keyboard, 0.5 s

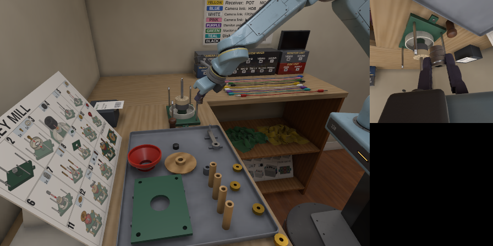R 63 296 706, -41 85 32, -61 0 -79, 22. Camera 451, 0 50 86, 100 0 0

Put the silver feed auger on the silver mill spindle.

> a47 r57 w96 q11 x3
